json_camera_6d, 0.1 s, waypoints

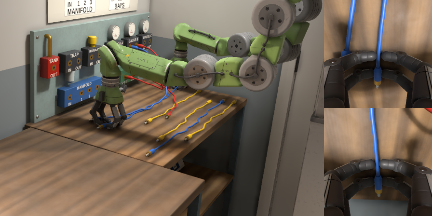R 68 -85 2105, -9 94 32, -92 -20 33, 6, tips 18 -12 130, 18 10 130, -18 14 131, -18 -14 131. L -186 64 1599, -9 94 32, 83 25 -49, 7, tips 19 13 130, 18 -10 130, -18 -13 131, -18 14 131. Base. Camera 589, 9 -94 -32
{"right": {"position": [0.068, -0.085, 2.105], "rotation": [-0.379, 0.269, -0.885, -0.921, -0.198, 0.335], "gripper": 0.006, "thumb": [0.018, -0.012, 0.130], "index": [0.018, 0.010, 0.130], "middle": [-0.018, 0.014, 0.131], "ring": [-0.018, -0.014, 0.131]}, "left": {"position": [-0.186, 0.064, 1.599], "rotation": [0.544, -0.224, 0.808, 0.834, 0.247, -0.493], "gripper": 0.007, "thumb": [0.019, 0.013, 0.130], "index": [0.018, -0.010, 0.130], "middle": [-0.018, -0.013, 0.131], "ring": [-0.018, 0.014, 0.131]}, "base": [0.000, 0.000, 0.000]}

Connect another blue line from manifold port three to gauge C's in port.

{"right": {"position": [0.069, -0.083, 2.105], "rotation": [-0.367, 0.271, -0.890, -0.926, -0.195, 0.322], "gripper": 0.000, "thumb": [0.018, -0.008, 0.130], "index": [0.018, 0.005, 0.130], "middle": [-0.018, 0.015, 0.131], "ring": [-0.018, -0.015, 0.131]}, "left": {"position": [-0.186, 0.066, 1.600], "rotation": [0.557, -0.220, 0.801, 0.826, 0.250, -0.506], "gripper": 0.000, "thumb": [0.019, 0.008, 0.130], "index": [0.018, -0.004, 0.131], "middle": [-0.018, -0.015, 0.131], "ring": [-0.018, 0.015, 0.131]}, "base": [0.000, 0.000, 0.000]}
